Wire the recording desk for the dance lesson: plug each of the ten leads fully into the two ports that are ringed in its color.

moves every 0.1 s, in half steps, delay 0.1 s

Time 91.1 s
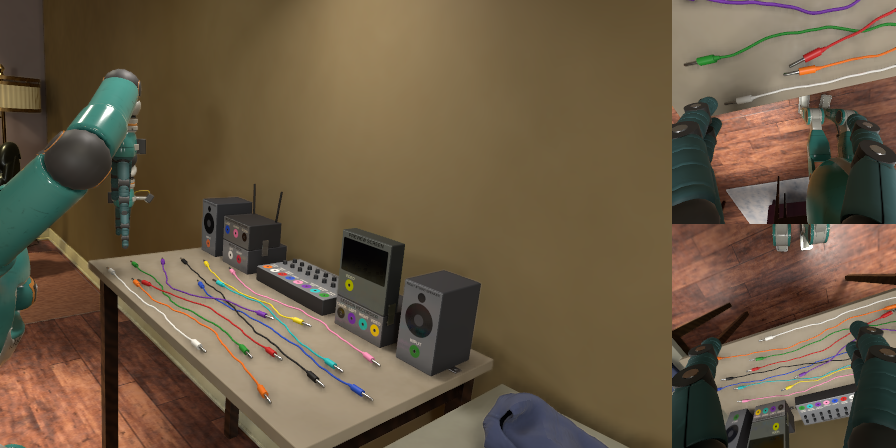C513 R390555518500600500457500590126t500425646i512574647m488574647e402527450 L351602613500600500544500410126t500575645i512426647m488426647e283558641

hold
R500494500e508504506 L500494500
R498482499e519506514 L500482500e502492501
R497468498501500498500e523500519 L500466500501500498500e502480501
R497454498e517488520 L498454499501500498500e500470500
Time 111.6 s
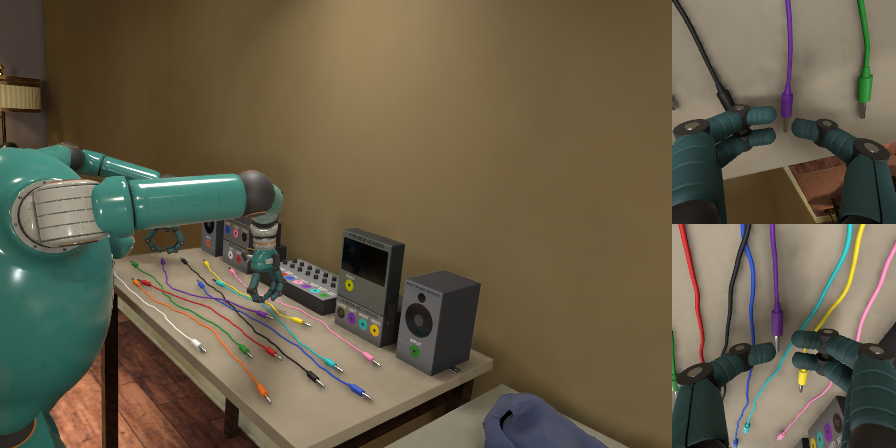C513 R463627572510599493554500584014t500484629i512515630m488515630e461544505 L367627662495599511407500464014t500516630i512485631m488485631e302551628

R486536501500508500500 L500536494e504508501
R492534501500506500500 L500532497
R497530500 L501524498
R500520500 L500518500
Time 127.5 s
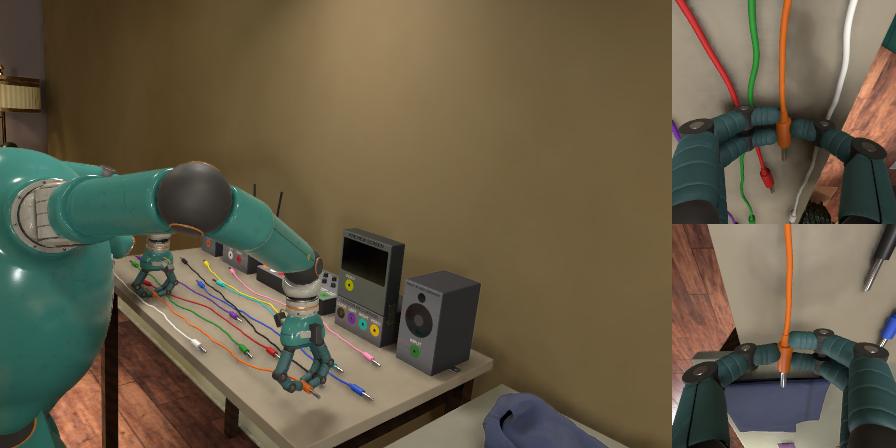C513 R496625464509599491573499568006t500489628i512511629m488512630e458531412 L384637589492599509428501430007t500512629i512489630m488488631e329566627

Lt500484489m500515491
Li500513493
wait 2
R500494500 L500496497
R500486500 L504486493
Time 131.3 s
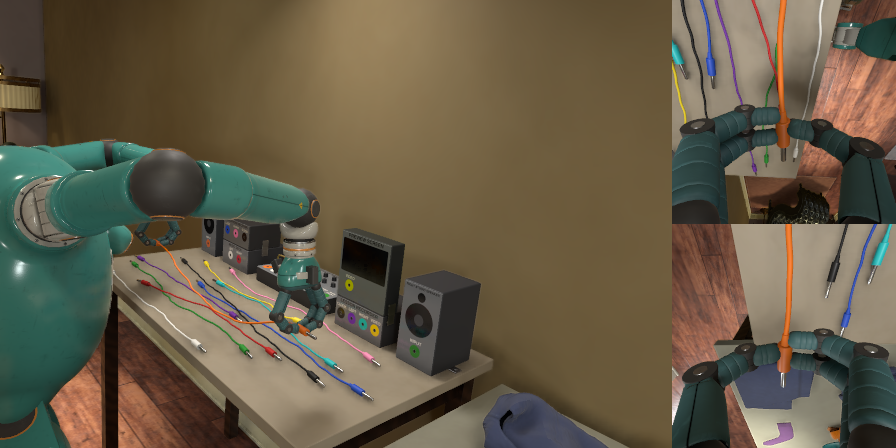C513 R492601472508599491573500568006t500489628i512511629m488512630e448527415 L384601593492599509428501431005t500511629i512489630m488488630e331546636

R493492536511506502500 L500494521500512503500
R488490553517510502500 L500490531500518506500
R484486574524514502500 L499486541500524506500
R483482588530516502500 L498482551499528507500
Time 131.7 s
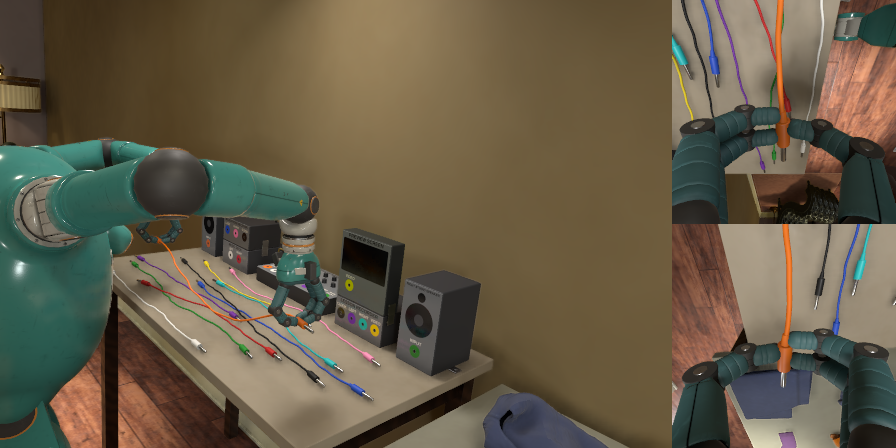C513 R491600480507600499576495564006t500489628i512511629m488512630e449527417 L384600597491599510422499437005t500511629i512489630m488488630e329545636

R480480597533518502500 L498482554499530507500
R479480598533518502500 L498482554499530507500e477478502
R479482598533518502500 L499482557499532507500e480468499
R479482598534518503500 L499482557501532508500e480476499
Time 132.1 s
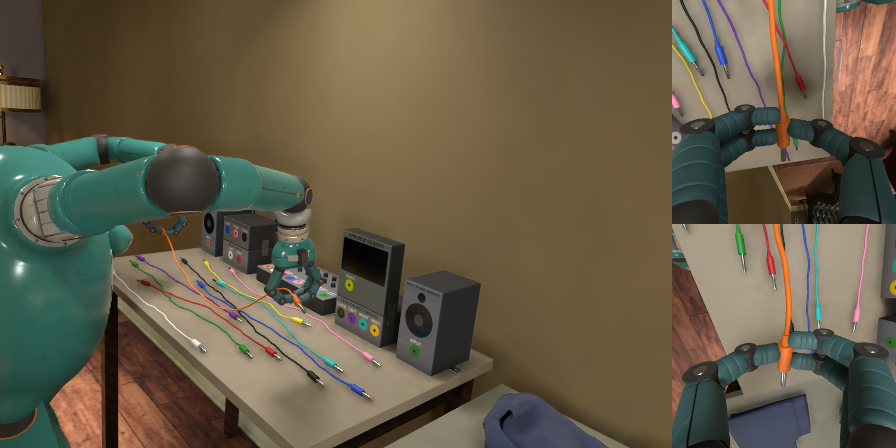C513 R487596498507598518583484553006t500489628i512511629m488512630e452526421 L383596607489599511412496453005t500511629i512489630m488488630e323542637

R478482600534518503500 L499482560501532508500
R478484600531518503500 L499484560499532507500
R478488600530516502500 L498488564499532507500
R477488601530516502500e522492542 L500486568499532507500
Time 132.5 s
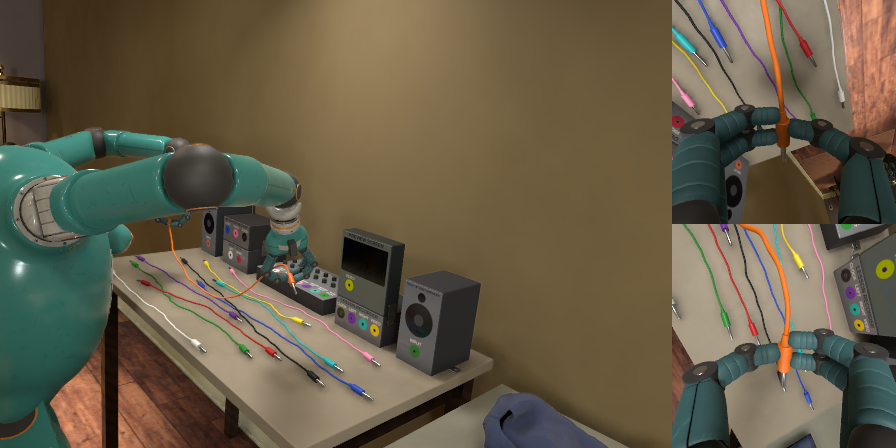C513 R482592522509590542590475534006t500489628i512511629m488512630e456526427 L383592621487598515403490478005t500511629i512489630m488488630e320539636

R474492601527516502500 L498488572499532507500
R474492604527516502500 L499490575499532507500
R472494603527516502500 L500492577501532508500
R472492603528516501500 L500492577501532508500
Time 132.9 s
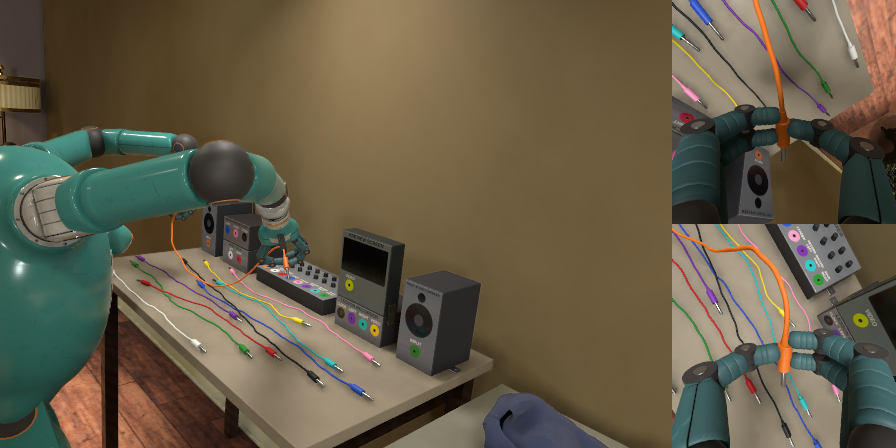C513 R477589545514580558594471518006t500489628i512511629m488512630e462525438 L383589637486597518401485501005t500511629i512489630m488488630e317538637

R474492604528516501500 L499492575499532507500
R474492604527516502500 L497492577499532507500
R474492604527516502500 L499492578499532507500
R475492603527516502500e519542582 L500492577499532507500
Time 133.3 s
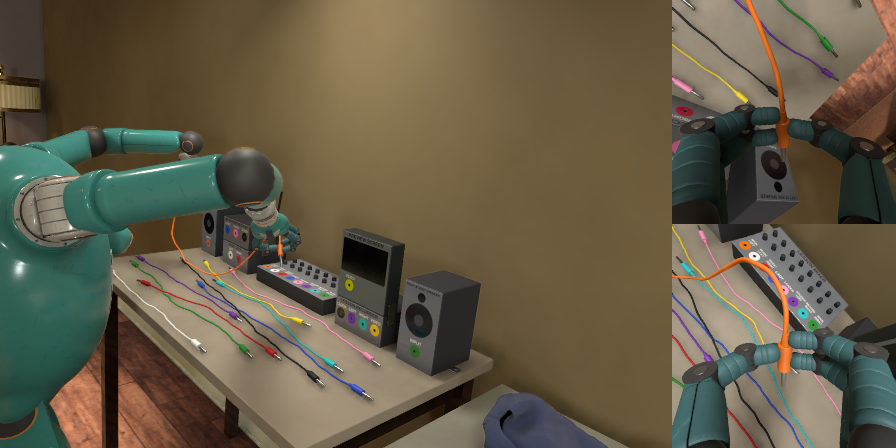C513 R471588565520569569595470504006t500489628i512511629m488512630e467529454 L383588652485597521404481521005t500511629i512489630m488488630e317538637

R475492603527516502500e514548585 L500494574499532507500
R474492604528516501500e508556589 L498498572500532506500
R474494604530516502500e501562593 L498512567500532506500
R474496604527514502500e494578593 L496530557499530507500
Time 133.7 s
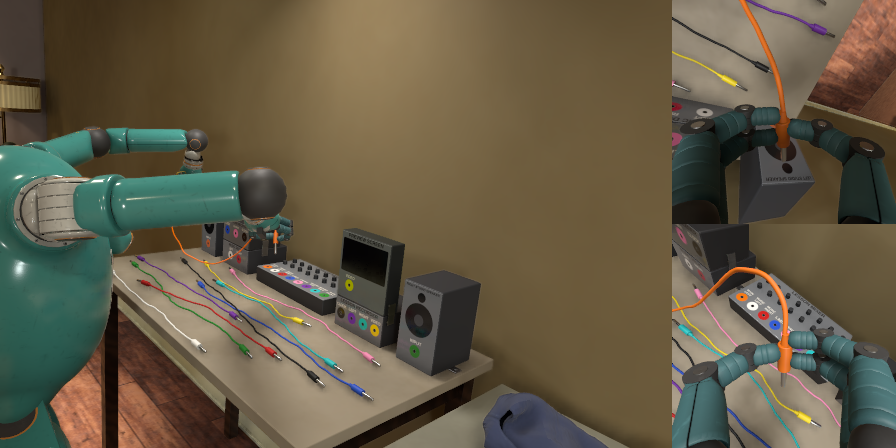C513 R465586590528554580595473485006t500489628i512511629m488512630e470539473 L382586671486596524414476545005t500511629i512489630m488488630e319538636

R477500604527514502500e484608589 L495550549500526506500
R479508601528516501500e470632587 L495564540502524504500
R483524596528518501500e451646585 L493580533499522504500
R485536595530516502500e429648579 L491586529499522504500
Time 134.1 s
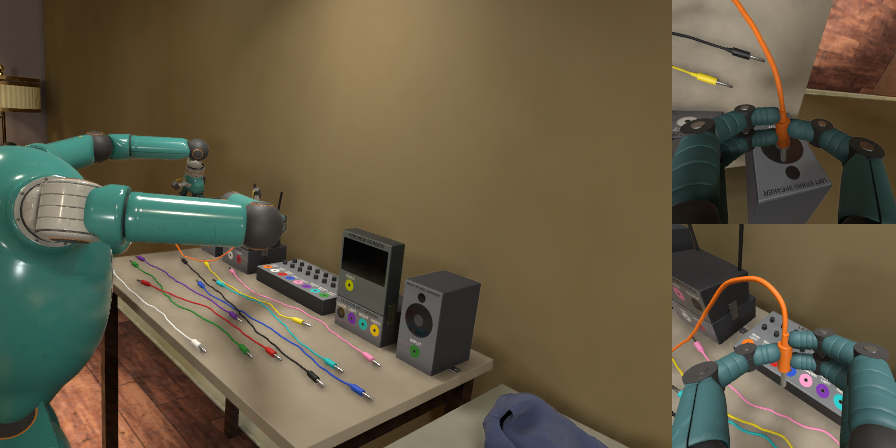C513 R460585610535540585594478472006t500489628i512511629m488512630e467560493 L382594681487595527425472560005t500511629i512489630m488488630e320543637

R489548593531516500500e408644574 L494586529500520503500
R494556587528516501500e390632569 L495584527500518503500
R496564575524514500500e385608560 L498580524500516503500
R498560561520512498500e393574551 L503568521500512503500
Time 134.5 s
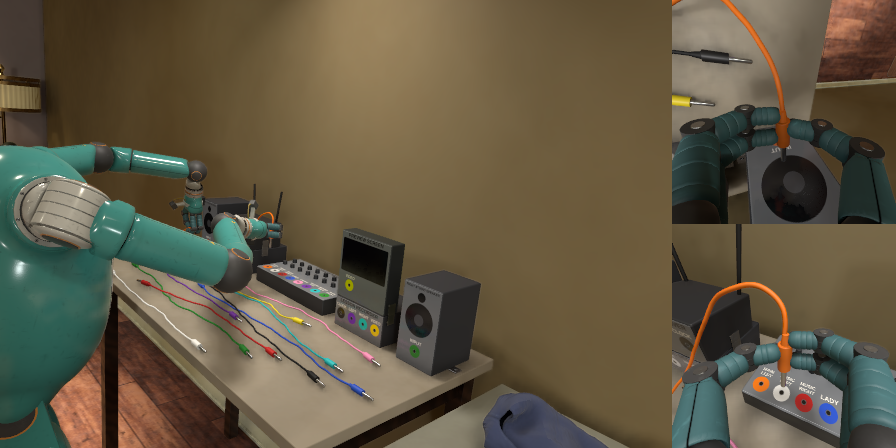C513 R457593631544522587590488457006t500489628i512511629m488512630e448590509 L380612688488595529436470570005t500511629i512489630m488488630e321551637

R499552544514508499500e412548538 L507552516
R502544528508504499500e435530526 L508540512500504500500
R504530514e461518514 L508524507
R502518504e479510506 L505514504
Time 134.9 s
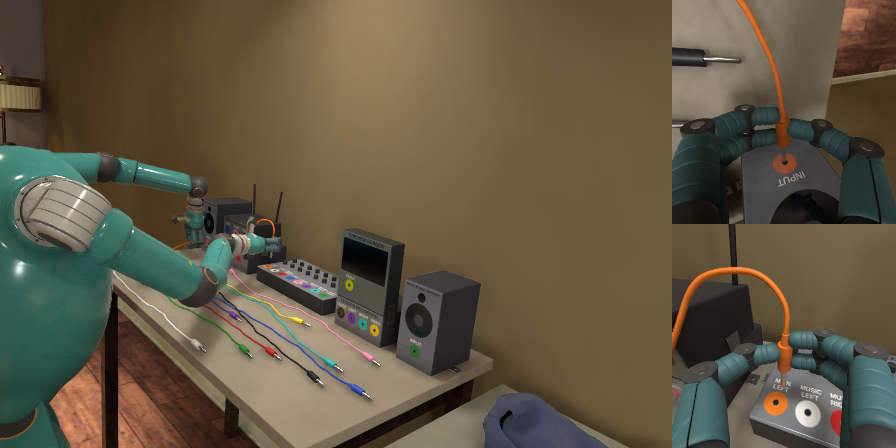C513 R457606643551511585586494449006t500489628i512511629m488512630e430601518 L381627692488595530442469575005t500511629i512489630m488488630e325557637

R502510501e490506502
hold
R500500500
hold
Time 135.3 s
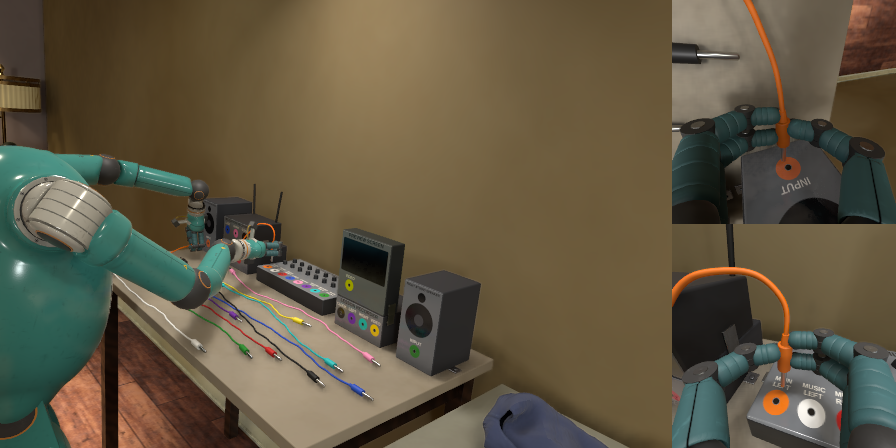C513 R458608644551511585586494449006t500489628i512511629m488512630e427603519 L382629693488595530442469575005t500511629i512489630m488488630e326558637

hold
hold
R497502500 L499500502
R494502498498502499500e489508501 L497498503501500498500
R489506498e482512500 L498496506
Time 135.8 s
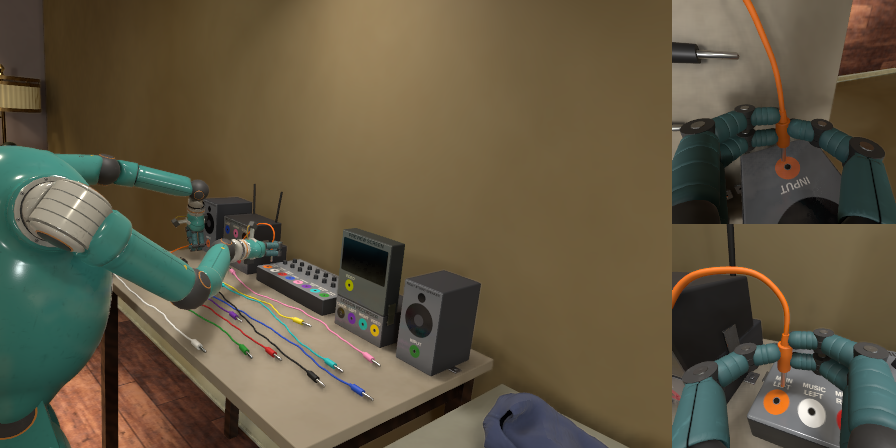C513 R457608644551511585586494449006t500489628i512511629m488512630e427603519 L382629693489595530442469575005t500511629i512489630m488488630e326558637

R486508498497500497500e480514499 L499496507500500497500
R489512498e483514498 L505498507
R493514499500500497500e483512498 L508500507501500498500
R496512499e483510501 L510500506
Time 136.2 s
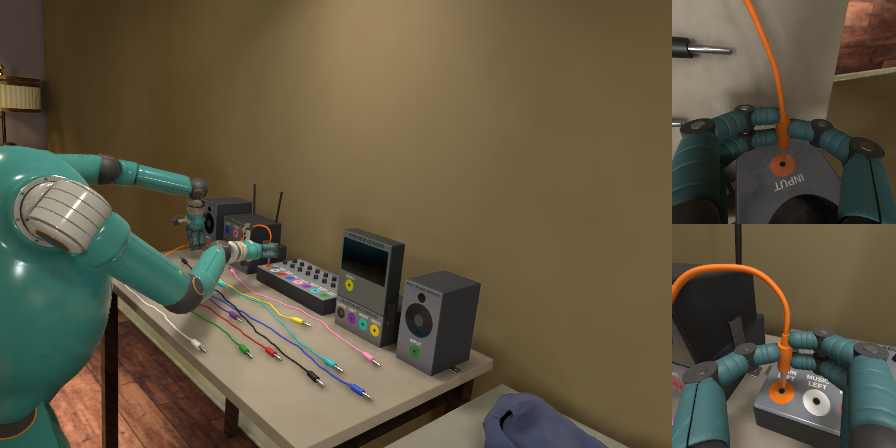C513 R455610643552511585586492449006t500489628i512511629m488512630e423605519 L382628694490595530442470575005t500511629i512489630m488488630e325558637

R498512499e484508500 L508498507
R500514500 L506500505
R500512500 L506502505
R500508500 L506500505
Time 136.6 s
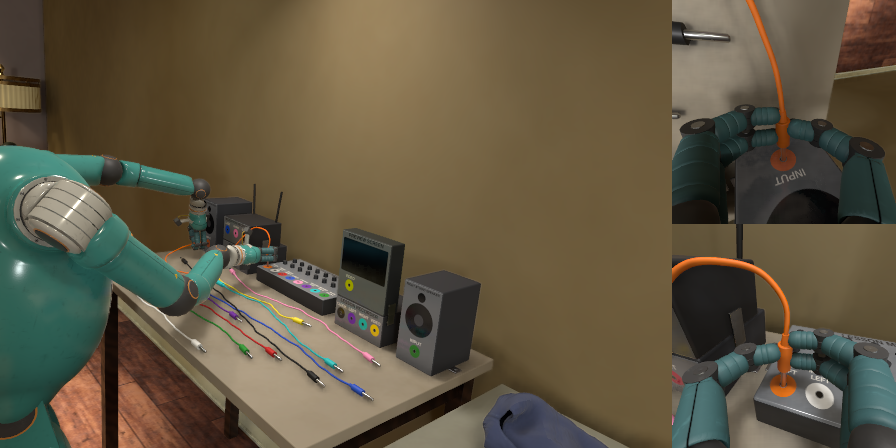C513 R454613643552511585585491449006t500489628i512511629m488512630e420607519 L384628696490595531442469575005t500511629i512489630m488488630e328559636

R500504500
R500502500
L500500500
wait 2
R500504500 L503500503
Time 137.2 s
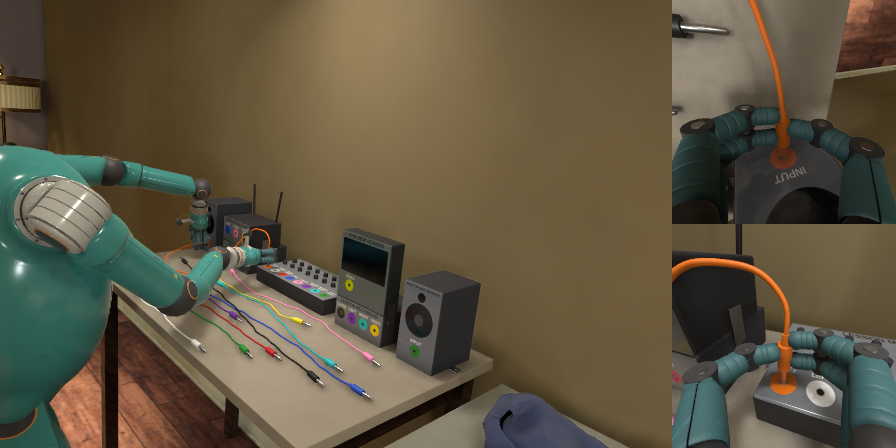C513 R454614644552511585585491449006t500489628i512511629m488512630e419607519 L384628696490595531442469575005t500511629i512489630m488488630e329559636

R501508498e489506501 L506500505
R501514498499500502500e483508501 L509500508
R500520500e483508501 L512500510
R500526500e489506501 L515500513500502500500
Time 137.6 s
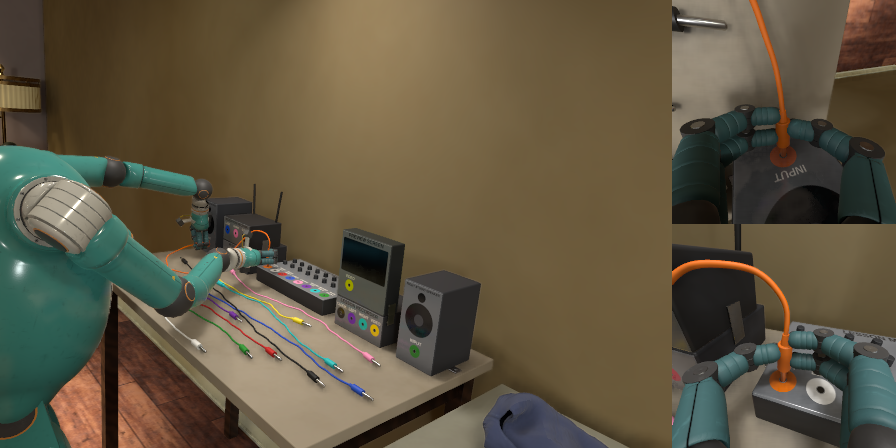C513 R454615643552511585586492449006t500489628i512511629m488512630e417608519 L385628697490595531442469575005t500511629i512489630m488488630e331560635

R501528498 L518500516
R501528498 L520498517
R501534498 L523498517
R503538500 L521500518
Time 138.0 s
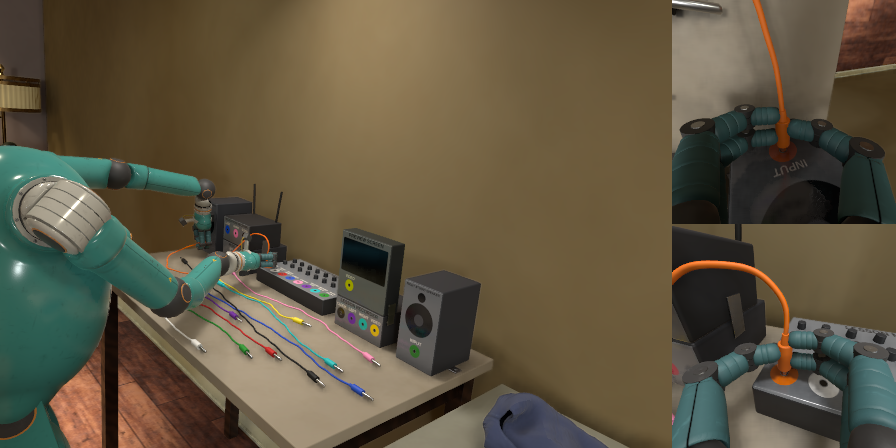C513 R454617643552510585586492449006t500489628i512511629m488512631e416609519 L387628699490595531442469576005t500511628i512489630m488488630e337561634

R501536498 L518498516
hold
R501520498
R501512498 L508498507
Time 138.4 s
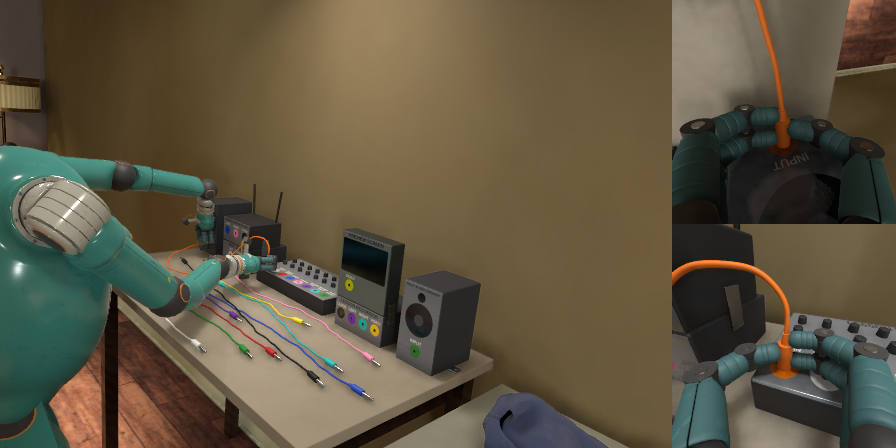C513 R454620643551510585586492449006t500489628i512511630m488512631e415609520 L389628700490595531442469576005t500511628i512489630m488488630e340562632

R501506498 L503498503
R501504498
hold
hold
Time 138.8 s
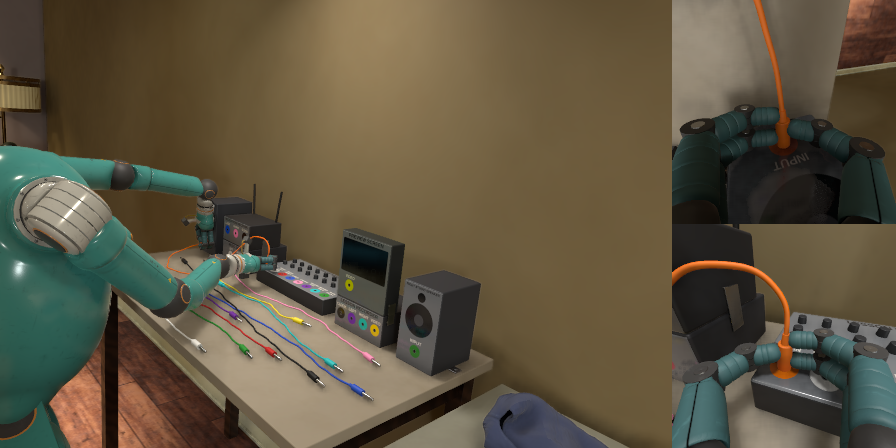C513 R454620643552511585586492449006t500489628i512511630m488512631e415609519 L389628700490595531442469576005t500511628i512489630m488488630e338561633

R501502498t500516489i500487492m500484491 L502498501i500514492m500515492
R500500497t500511493i500490495m500488494 L500500500t500489493i500510495m500511495
R498500493t500502498i500498499m500496498 L501496498t500498497i500502498m500503498
R493498486499500502500t500496501i500503501m500502500 L501490496t500504500i500497500m500498500
